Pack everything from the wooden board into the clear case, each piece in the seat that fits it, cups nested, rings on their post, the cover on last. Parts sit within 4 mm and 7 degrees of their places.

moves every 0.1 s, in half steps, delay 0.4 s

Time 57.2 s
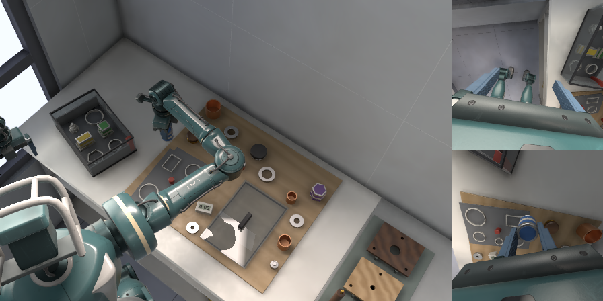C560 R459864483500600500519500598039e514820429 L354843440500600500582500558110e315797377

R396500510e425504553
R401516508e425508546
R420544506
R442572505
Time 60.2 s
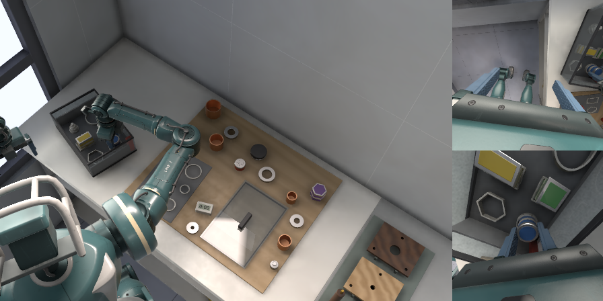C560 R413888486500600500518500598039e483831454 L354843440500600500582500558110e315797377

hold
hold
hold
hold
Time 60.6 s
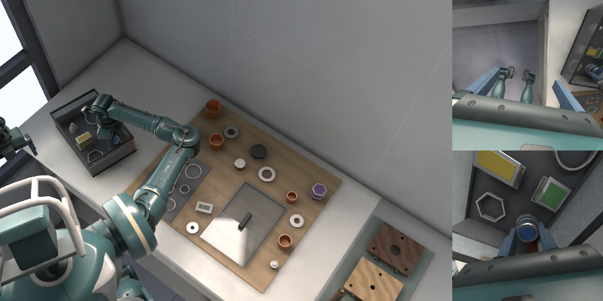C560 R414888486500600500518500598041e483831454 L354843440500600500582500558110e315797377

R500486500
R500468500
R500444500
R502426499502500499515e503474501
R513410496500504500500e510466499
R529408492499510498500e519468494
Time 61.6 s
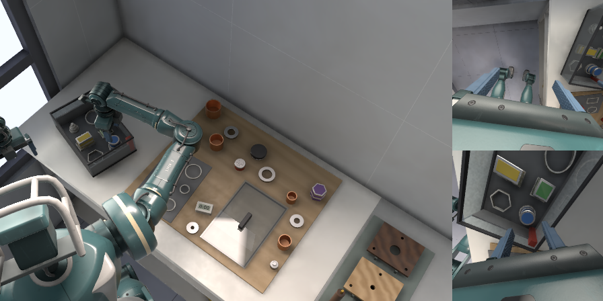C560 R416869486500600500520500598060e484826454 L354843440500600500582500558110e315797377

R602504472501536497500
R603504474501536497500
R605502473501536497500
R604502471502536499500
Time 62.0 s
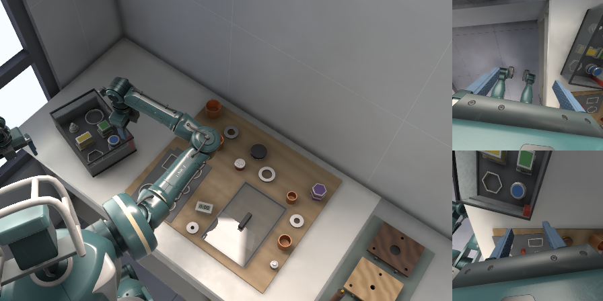C560 R434860481501600502541498591060e497822446 L354843440500600500582500558110e315797377

R604504471502536499500
R602504472502536499500e547492414
R605504473502536499500e539496415
R605504473504536499500
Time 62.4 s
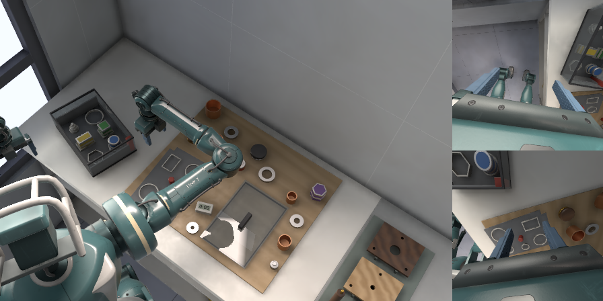C560 R457861476503600503564496577060e513820431 L354843440500600500582500558110e315797377

R602504472503536497500
R604502471501536497500
R603502474502536499500
R605504473504536499500e510502429
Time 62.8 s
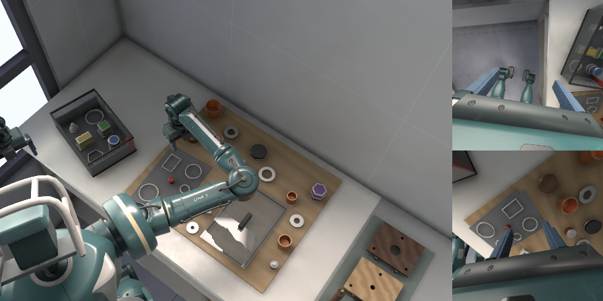C560 R479862470503600504582495556060e524818411 L354843440500600500582500558110e315797377

R603504474504536499500
R600502472504536501500
R602502472504536501500
R604504471504536499500
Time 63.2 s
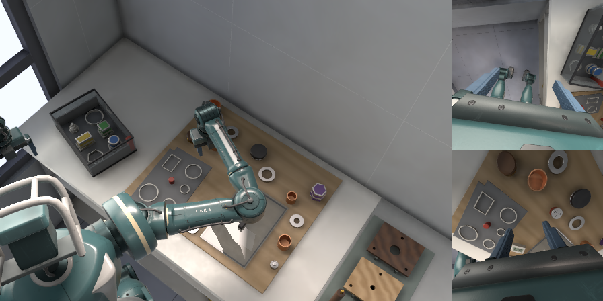C560 R502863464505600505595494531060e528816394 L354843440500600500582500558110e315797377

R605504473502536499500e499502471
R603504474504536499500e499510479
R603504474504536499500
R602502472504536501500
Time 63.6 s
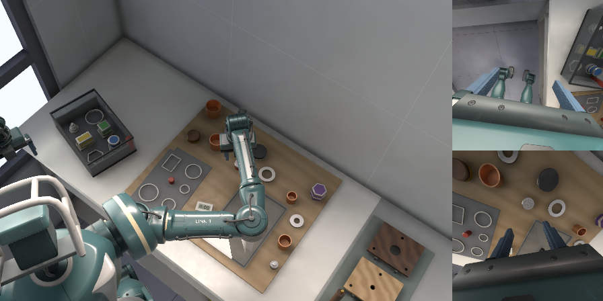C560 R525863459506600506600494504060e529816381 L354843440500600500582500558110e315797377

R602502472504534501500
R603504474504536501500
R603504474506536498500
R601504474506534498500
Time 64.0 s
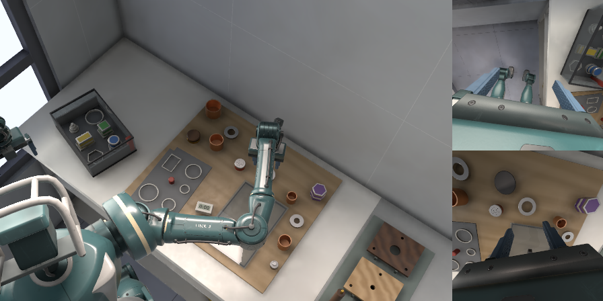C560 R548864453507599507597494477060e529817375 L354843440500600500582500558110e315797377

R602510472504536501500
R595522476504534501500
R576546483504526499500
R553566488502518499500
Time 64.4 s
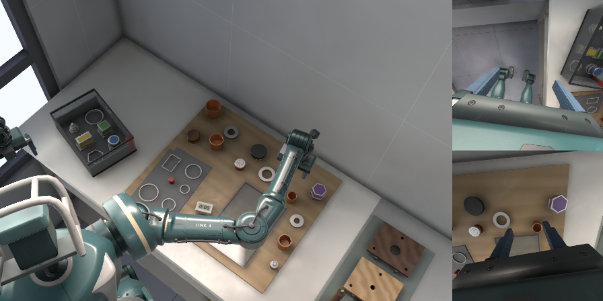C560 R570865448509599508587497451060e529817376 L354843440500600500582500558110e315797377

R526562495502510499500
R508544499
R500522500
hold
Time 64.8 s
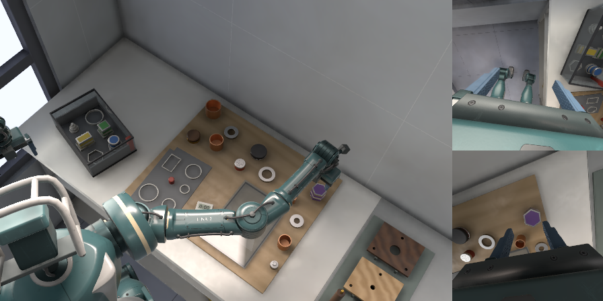C560 R589873443509599509574499433060e529820385 L354843440500600500582500558110e315797377

hold
R501500502
hold
hold
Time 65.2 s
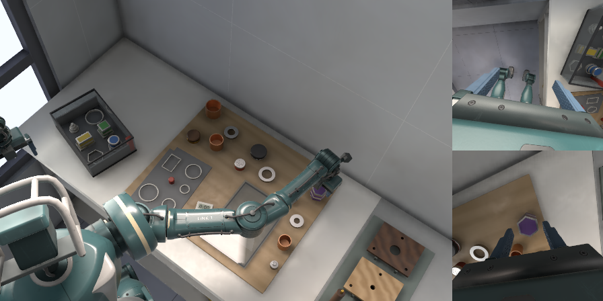C560 R591880443510599510572500431060e529825387 L354843440500600500582500558110e315797377

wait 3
R500508500
R500518500
R500524500
R500524500
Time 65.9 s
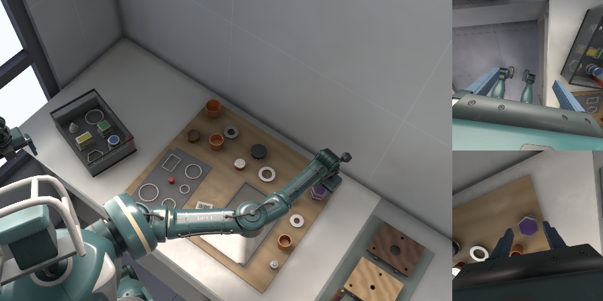C560 R591880443510599510572500431060e529825387 L354843440500600500582500558110e315797377

R500522500
R502516499
R500510500
hold
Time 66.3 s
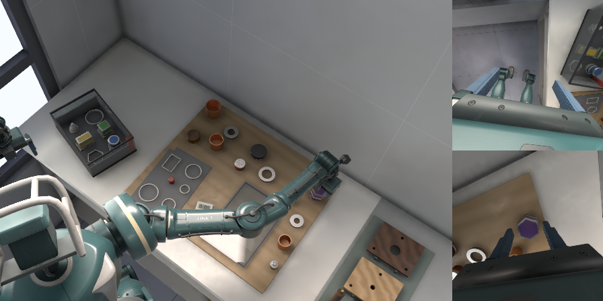C560 R591884443510599510572500431060e529826388 L354843440500600500582500558110e315797377

R500500500
R502498499500500500480
hold
R500500500
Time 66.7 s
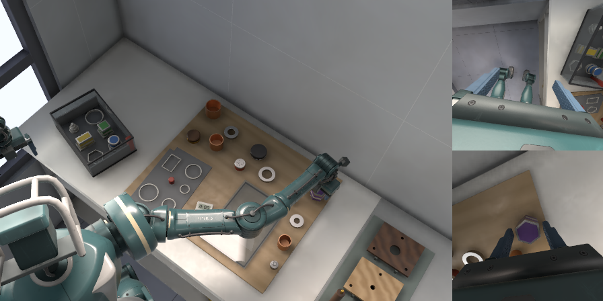C560 R591887443510599510572500431060e529828388 L354843440500600500582500558110e315797377

hold
hold
hold
R498484501
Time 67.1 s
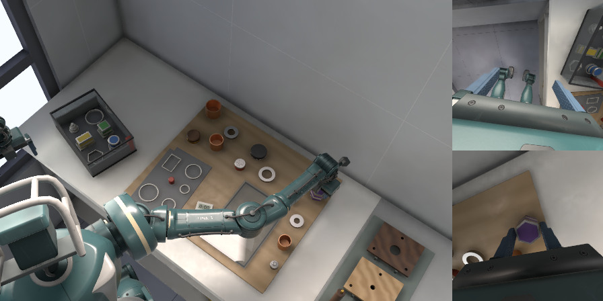C560 R592887443510599510572500431045e529828388 L354843440500600500582500558110e315797377

R494464500
R474444505500496500500
R449436511500492500500
R422448514498490501500
R403468518498488501500
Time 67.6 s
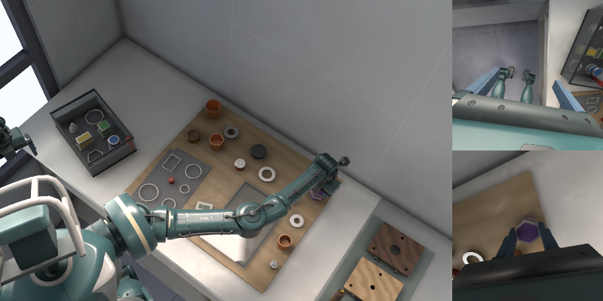C560 R592886443510599510572500431044e529828388 L354843440500600500582500558110e315797377

R394484519501486502500
R394490519501484502500
R393492519499484503500
R393494521499486503500
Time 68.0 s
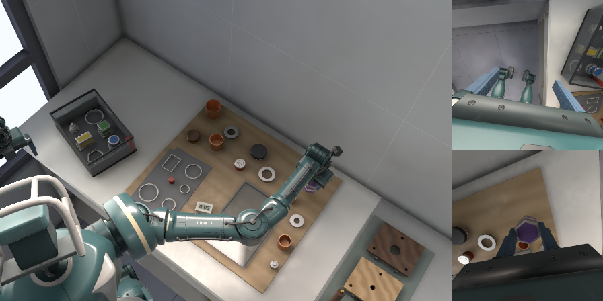C560 R581874445510599510576499435044e529822379 L354843440500600500582500558110e315797377

R391494522499486503500
R391494520501484502500
R393494519501484502500
R393494521501486502500
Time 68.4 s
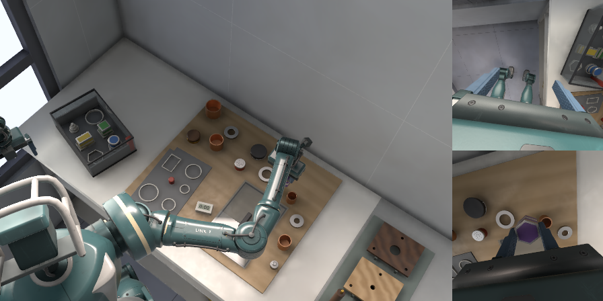C560 R558871448509599510582498443044e528821370 L354843440500600500582500558110e315797377

R391494522499486503500
R395494521499484503500e505502532
R393492519501484502500e505508539
R393492521501486502500
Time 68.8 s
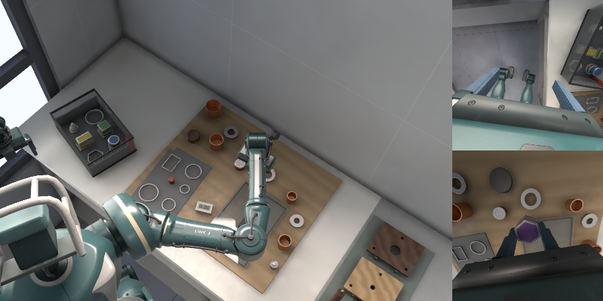C560 R537870451508599511588498452044e528820369 L354843440500600500582500558110e315797377

R395492521500486500500
R393494519500484500500
R393494519501484502500
R394492519499486503500e492508583
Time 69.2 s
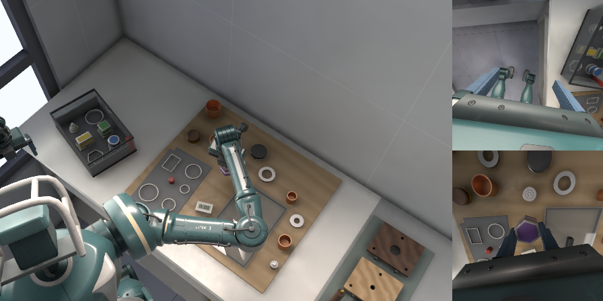C560 R511868455506599512593499463044e529820376 L354843440500600500582500558110e315797377

R393492519501486502500
R393492521500484500500
R395492521500484500500
R394492519500486500500
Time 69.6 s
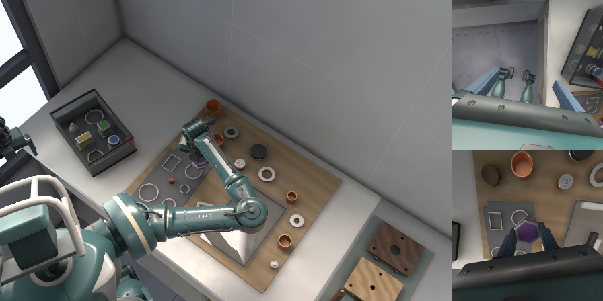C560 R491867459505599513596499473044e529818390 L354843440500600500582500558110e315797377

R393494519501486502500
R395494521501484502500
R397492520500484500500
R393492519502486499500
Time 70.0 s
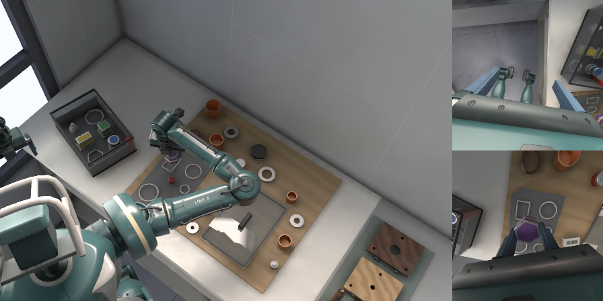C560 R465865463503599513599499485044e524819411 L354843440500600500582500558110e315797377

R393492519503486501500
R393492519501484502500e416500570 Le500500500
R393492519501484502500e410496564
R396496518502486499500e409498556
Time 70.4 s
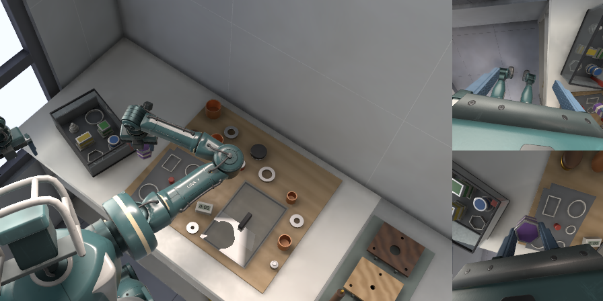C560 R442863467501599514600499496044e511820433 L354843440500600500582500558110e315797377

R399512519502486499500e410504547
R406530517501486502500
R436550511501490502500
R470564506
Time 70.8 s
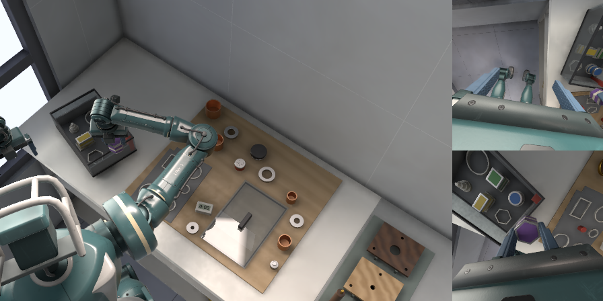C560 R418861471499599514600500507044e492821449 L354843440500600500582500558110e315797377

R492566503
R500562500
R502552499
R502540499
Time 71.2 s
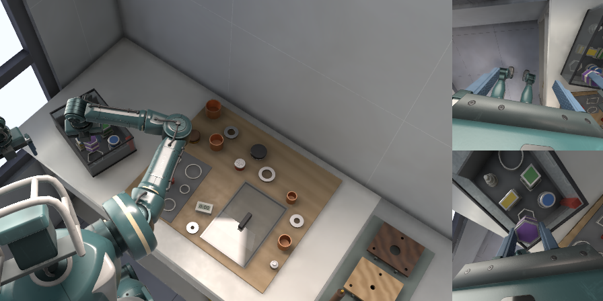C560 R399867474498599515599499517044e475823457 L354843440500600500582500558110e315797377

R502522499
R500506500
hold
hold
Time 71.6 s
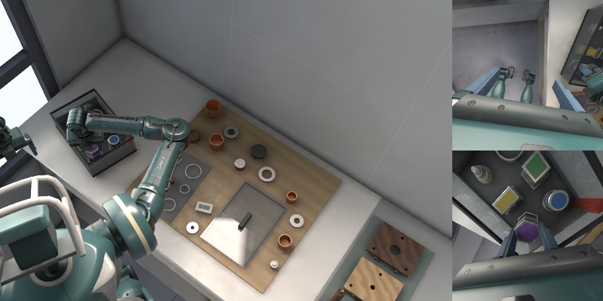C560 R397880474497599515599500517044e475828457 L354843440500600500582500558110e315797377

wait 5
R500502500
R500504500
R500508500
R500510500
R500510500
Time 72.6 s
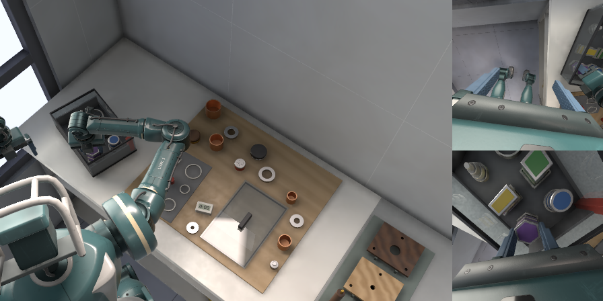C560 R398883474497599515599500517044e475829457 L354843440500600500582500558110e315797377

R500510500
R500510500
R500510500
R500508500
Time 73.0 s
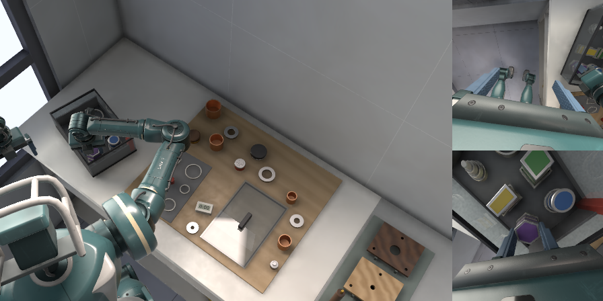C560 R398885474497599514599500517044e475830457 L354843440500600500582500558110e315797377

hold
hold
R500502500500500500510
R500502500500500500506
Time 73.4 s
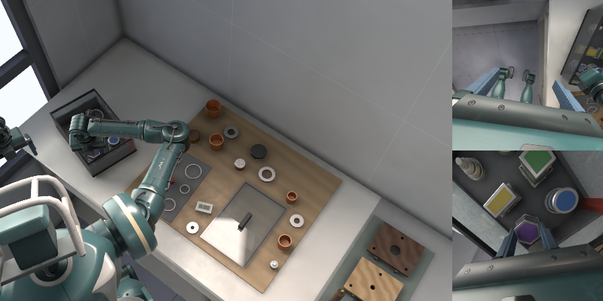C560 R398887474497599514599500517044e475831457 L354843440500600500582500558110e315797377

hold
hold
hold
hold
R500486500
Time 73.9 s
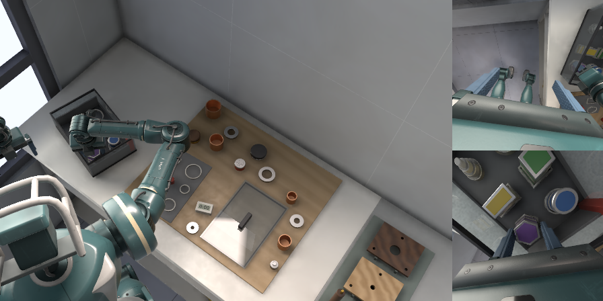C560 R398887474497599515599500517051e475831457 L354843440500600500582500558110e315797377

R500468500e501482502
R500444500e499474503
R503426503e501472502
R521422512e516474497
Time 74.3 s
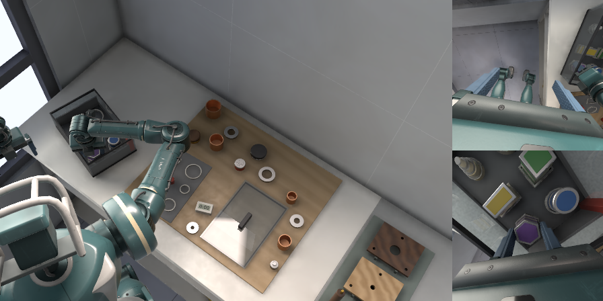C560 R398887474497599515599500517050e475831457 L354843440500600500582500558110e315797377

R546434523498502501525e537472490
R573462535498504501500
R591488543500504500500
R599504549500504500500
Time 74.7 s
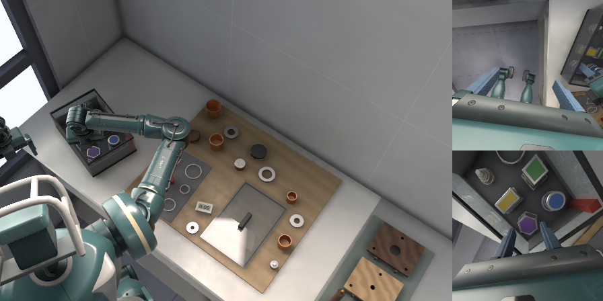C560 R398876474497599515599500517050e475826457 L354843440500600500582500558110e315797377

R598510547499506498500
R596508548
R596508548502504499500
R599510549502506499500
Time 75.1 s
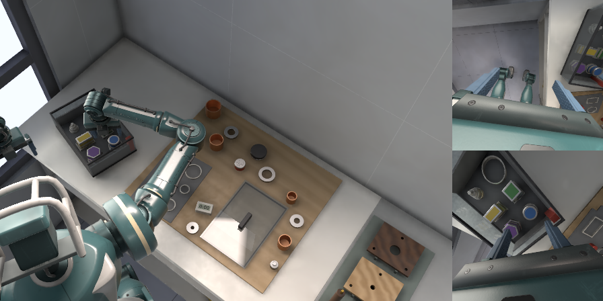C560 R415867483497599515599500514074e486822453 L354843440500600500582500558110e315797377

R598508547500506500500
R598508547500504500500
R598508547502504499500
R598508547502506499500e519492481
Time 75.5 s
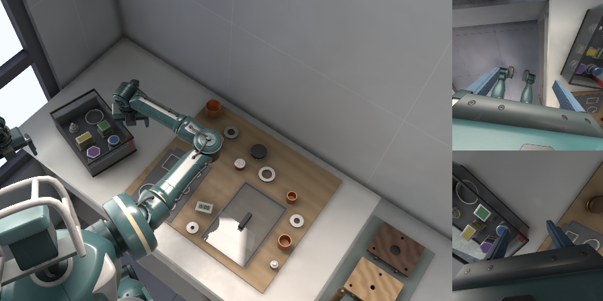C560 R436869493498599515599500511075e499823445 L354843440500600500582500558110e315797377

R598508547500506500500e513492487
R596510548500504500500
R596510548501504497500
R596508548501506497500
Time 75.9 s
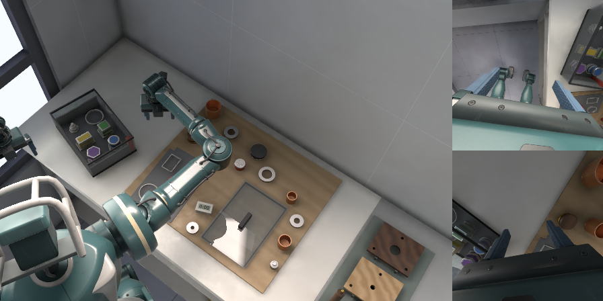C560 R457871504499599514600500507075e506823439 L354843440500600500582500558110e315797377

R596510548
R593516545500504500500
R584522541500504500500
R559526531502504499500
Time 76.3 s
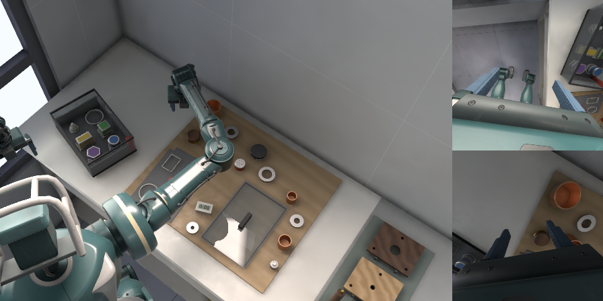C560 R478873515500599514600500504075e508822437 L354843440500600500582500558110e315797377

R529526518
R511516507
R503506501
hold
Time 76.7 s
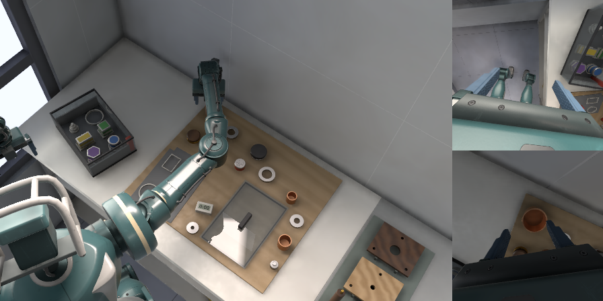C560 R497878525499599513600501500075e503823441 L354843440500600500582500558110e315797377

hold
hold
hold
hold
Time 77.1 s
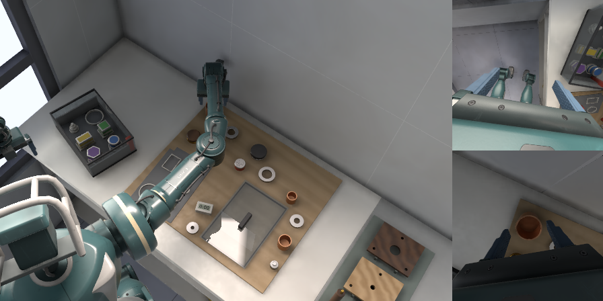C560 R500881526500599514600500500075e501824443 L354843440500600500582500558110e315797377

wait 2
R500508500
R501516497
R501520497
R499520498
R497520499
R500516500
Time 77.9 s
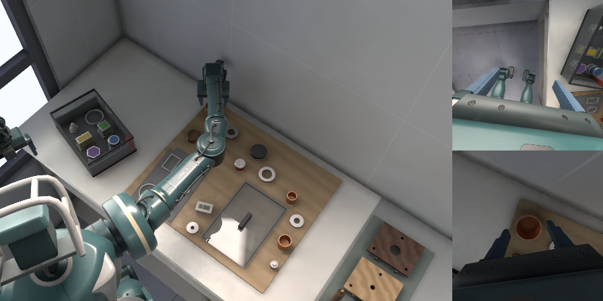C560 R500882526500599514600500500075e501824443 L354843440500600500582500558110e315797377

R500508500
R500502500
hold
R500500500500500500481
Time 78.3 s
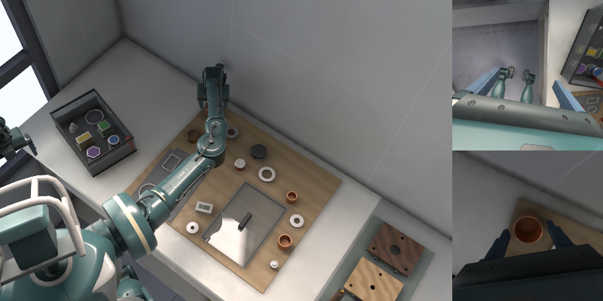C560 R499886526500599514600500500075e502825442 L354843440500600500582500558110e315797377

hold
hold
hold
hold
hold
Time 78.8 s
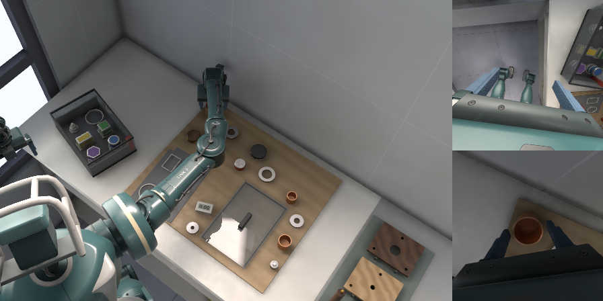C560 R499887526500599514600500500071e502826442 L354843440500600500582500558110e315797377

R496484501
R487468500
R457456498
R424454494500502500500e500484500 Le500502500
R403462495
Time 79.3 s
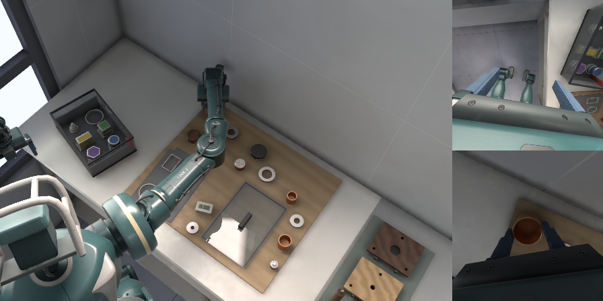C560 R499887526500599514600500500058e502826442 L354843440500600500582500558110e315797377

R392470494500502500500
R390476493498504501500
R392478494
R392478494500502500500
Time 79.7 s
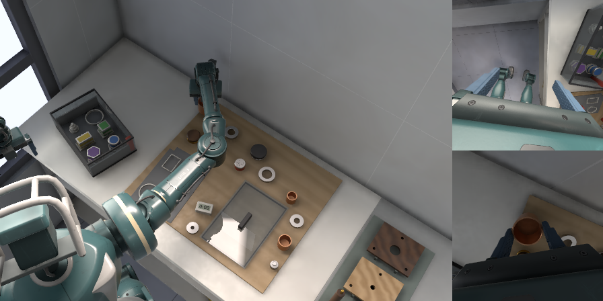C560 R491878525500599514600500499058e502823442 L354843440500600500582500558110e315797377

R390478493
R390478493501502502500e457492529
R392478494501504502500
R391476495
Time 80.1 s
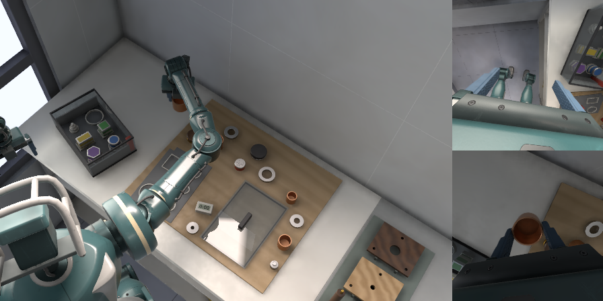C560 R467872523501599514600500497058e497823446 L354843440500600500582500558110e315797377

R392478494500502500500
R392478494
R392478492500502500500
R390478493e418484521
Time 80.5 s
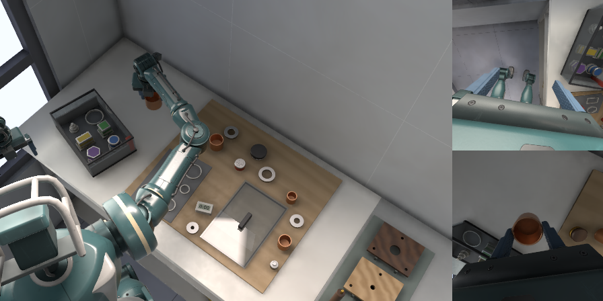C560 R444867521501599515600500495058e488822452 L354843440500600500582500558110e315797377

R392478494501504502500
R392482494
R396492493500502500500
R422518495
